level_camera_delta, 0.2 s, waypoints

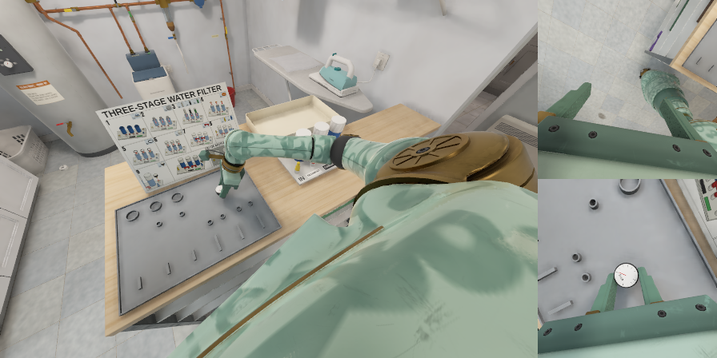R -164 525 357, -41 91 -11, -25 1 97, 34. L -527 242 -196, 0 100 0, 73 0 69, 110. Base. Head -43 52. Camera 575, 0 79 61, 100 0 0

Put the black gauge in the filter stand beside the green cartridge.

R520470510500501500490 L500500500 B500500500 E504500
